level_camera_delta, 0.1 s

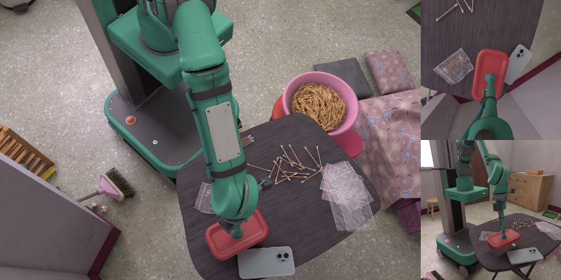R 75 931 133, 10 99 -11, 72 -15 -68, 40. Camera 1584, 0 91 42, 100 0 0

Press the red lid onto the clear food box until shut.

R500502500500500500500
